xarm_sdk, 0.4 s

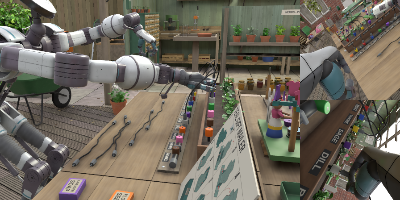R 1024 -13 170, 89 -40 -20, 41 91 0, 0, tips 24 50 133, 28 64 135, 9 54 89. L 604 483 235, -1 0 -100, -98 18 1, 10, tips 24 -37 133, 26 -79 135, 8 -55 93. Base. Camera 1029 -1326 499, -21 94 -28, 98 22 -1
right.set_servo_cartesian([1024.4, -13.4, 170.4, 178.7, 78.6, 154.5])
right.set_gripper_position(0)
right.move_thumb(24.3, 50.1, 132.7)
right.move_index(28.0, 64.1, 134.7)
right.move_middle(9.0, 54.0, 88.9)
left.set_servo_cartesian([603.8, 483.0, 235.4, 179.7, -0.3, -100.4])
left.set_gripper_position(69)
left.move_thumb(24.1, -37.0, 133.0)
left.move_index(26.0, -79.5, 135.1)
left.move_middle(8.0, -54.6, 92.5)
base.move(0.0, 0.0, 0.0)

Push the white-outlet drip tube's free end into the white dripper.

right.set_servo_cartesian([1026.9, -15.5, 152.5, 180.4, 78.3, 156.2])
right.move_thumb(29.0, 77.2, 113.7)
right.move_index(34.0, 38.1, 113.8)
right.move_middle(9.0, 54.3, 82.3)
left.set_servo_cartesian([605.7, 482.9, 234.0, 179.6, -0.4, -100.4])
left.move_thumb(24.1, -37.1, 133.0)
left.move_index(26.0, -79.0, 134.9)
left.move_middle(8.0, -54.7, 92.8)
